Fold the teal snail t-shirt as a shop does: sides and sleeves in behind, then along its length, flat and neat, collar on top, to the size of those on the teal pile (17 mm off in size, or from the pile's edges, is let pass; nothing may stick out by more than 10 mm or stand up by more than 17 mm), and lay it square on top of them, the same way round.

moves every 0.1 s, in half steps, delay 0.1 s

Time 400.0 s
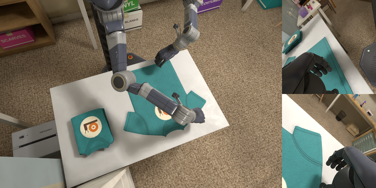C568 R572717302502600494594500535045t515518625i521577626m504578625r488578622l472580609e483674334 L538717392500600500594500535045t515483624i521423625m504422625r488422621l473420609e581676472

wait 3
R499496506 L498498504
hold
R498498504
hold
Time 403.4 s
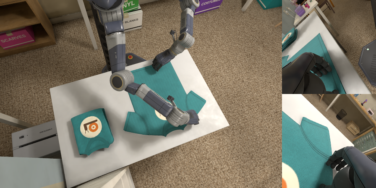C568 R569728303503600493594500535046t515516624i521577626m504578625r488578622l472580609e481679338 L536728392500600500594500534046t515484624i521423625m504423625r488422621l473420609e577681472

hold
Lm500499501
R498506501t500501500
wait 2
Ri501501499 Li500498501
Rt500503500i500498500m500499500r500493500l500494500 Lt501497500i500501500m500501500r500506500l500506500
Rt501509499i500495500m500497500 Lt501490499i500505500m500502500
R498504504t501515497i500492499m500496499l500495500 Lt501484498i500508499m500504499l500506500
Rt501516497i500491499m500495499r500497500l500497500 Li500508499m500505499r500503500
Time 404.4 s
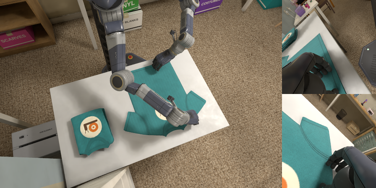C568 R569728303503600493594500534040t515520624i521575625m504576625r488572622l472575609e481679338 L536728392500600499594500534039t515479624i521425625m504424625r488427622l472425609e577681472

Rt501512498i500492499m500495499r500497500l500496500 L501504502t501489498i500508499m500505500r500504500l500504500
R498504501t500503500i500496500r500496500l500496500 Lt500497500i500504500m500504501r500505500l500505500
Ri500498500m500497500r500496500l500496500 Lt500501500m500502500r500503500l500503500
Rt499497501r500496500l500496500 L501504504t499506501i500498500m500500501r500499500l500499500
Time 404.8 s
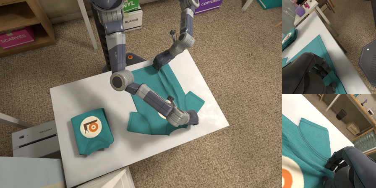C568 R569728303503600493594499535021t516533622i521567624m504571624r488568622l472570609e481679338 L536728392500600500594500534021t516467622i521433624m504430625r488432622l472430609e577681472

Rt499496502i500500501 L501506504t499510502i500496501m500498501r500496500l500495500
Rt499496502r500498500l500497500 Lt499510502i500495501m500497501r500495500l500495500
R497506502t499496501m500500501r500498500 Lt500508501i500495501
Rm500499501r500498500l500498500 L501506502t500506501i500495501m500497501
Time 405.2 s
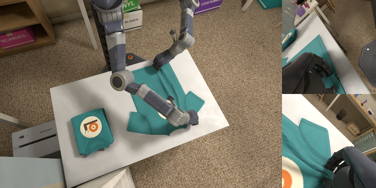C568 R569728303503600493594499535023t515530624i521566625m504569624r488565622l472567609e481679338 L536728392500600499594500534031t514476624i521431625m504430625r488428622l472426609e577681472

Rr500499500l500499500 Lt501503501i501497501m500499501r500501500l500501500
Rt500496501i500502501m499500500r500503500l500503500
Rt500495501i500504501m500502500r500507500l500507500 L499504503t501497500i501500500r500506500l500506500
Rt500495501r500507500l500507500 Lt501491498i500503499m500502499r500506500l500506500
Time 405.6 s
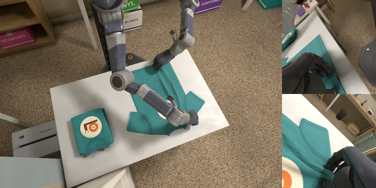C568 R569728303503600493594499535025t515528624i521566625m504569625r488565622l472567609e481679338 L536728392500600500594500534034t515478625i521429625m504429625r488428622l472426609e577681472

Rt500495500i500505500
Rt500495500i500506500 Lt500496499m500501500
R498506501t500495501 L501504502i500500501r500501500
Rt500495501i500505501 L501506502t500503501
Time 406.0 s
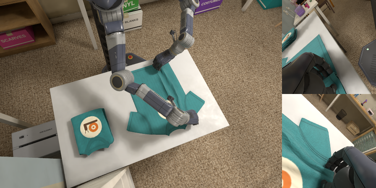C568 R569728303503600493594499535030t515524624i521569625m504571625r488571622l472573609e481679338 L536728392500600500594500534025t515471623i521431624m504431624r488434621l472432609e577681472

Lr500501500l500501500
Rt501496501 L501506502r500501500l500502500
Rt501503500i501500500m500499500r500495500l500495500 Lt500500501i500501500m500501500r500502500
Rt501511498i500495499m500497499
Rt502519495i500491498m500495498
